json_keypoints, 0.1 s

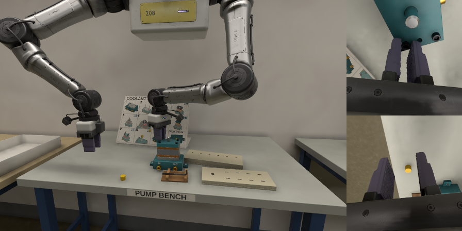R 219 -272 990, 0 0 -100, -100 -8 0, 34. L 65 -46 986, 0 0 -100, 85 -53 0, 13. Base. Camera 817 111 1240, -97 -13 -21, -13 99 -1
{"right": {"points": [219.2, -271.5, 1110.0, 245.9, -269.3, 990.0, 192.2, -273.8, 990.0]}, "left": {"points": [65.4, -45.4, 1106.4, 79.1, -54.4, 986.4, 51.3, -37.0, 986.4]}, "base": [0.0, 0.0, 0.000]}

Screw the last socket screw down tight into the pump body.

{"right": {"points": [219.4, -271.5, 1110.1, 246.2, -269.3, 990.0, 192.5, -273.7, 990.1]}, "left": {"points": [70.4, -38.8, 1106.4, 82.5, -49.8, 986.4, 57.9, -28.3, 986.4]}, "base": [0.0, 0.1, 0.000]}
